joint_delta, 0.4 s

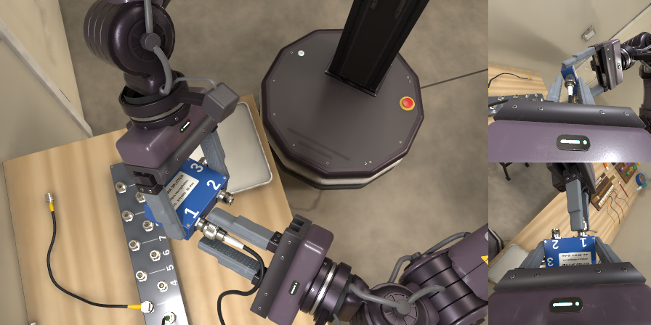R joints 133 33 -127 89 -35 29 -112, 638 -75 330, 38 50 -78, 91 -4 42, 89. L joints 95 25 -114 58 30 54 -30, 662 -38 336, 0 -100 -8, -76 -6 64, 28. Torso joints 694. Camera 725 31 895, -26 -14 -96, -48 88 0

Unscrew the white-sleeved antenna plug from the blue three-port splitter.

R501500500500499501499481 L502501500502495502503472
